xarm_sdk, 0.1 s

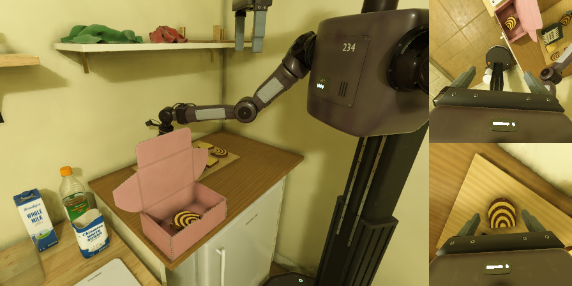R 608 -500 957, 19 -7 -98, -32 -95 0, 94. L 376 -7 1460, 0 0 -100, 0 -100 0, 110. Base. Camera 563 527 1472, -19 -89 -41, -98 20 0
right.set_servo_cartesian([607.6, -500.4, 956.8, 179.9, -11.7, -18.4])
right.set_gripper_position(730)
left.set_servo_cartesian([375.7, -6.5, 1460.3, -179.9, 0.1, 0.0])
left.set_gripper_position(850)
base.move(0.0, 0.0, 0.0)

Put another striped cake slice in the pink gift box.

right.set_servo_cartesian([607.0, -500.0, 928.0, 180.1, -11.8, -17.7])
left.set_servo_cartesian([376.2, -6.8, 1460.2, -180.0, 0.1, 0.0])
base.move(0.1, 0.2, 0.0)
